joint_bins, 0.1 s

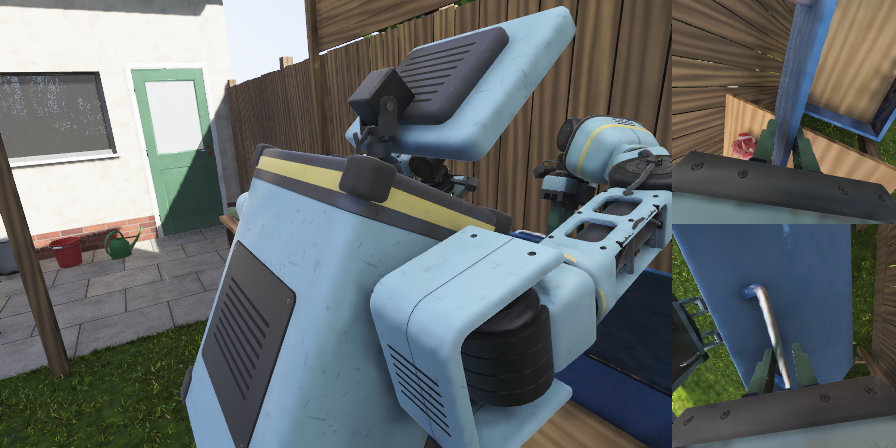R joints 129 2 -89 53 113 -109 -35, 541 -18 495, -26 0 -97, 97 -1 -26, 24. L joints 125 51 -81 126 76 -91 -17, 492 203 479, 50 -1 -87, -87 1 -50, 22. Torso joints 421. Base. Camera -224 -472 776, 45 85 -28, 87 -48 -6

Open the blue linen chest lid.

132 134 130 139 127 131 136 56 128 128 128 128 128 128 128 51 128 128 128 128
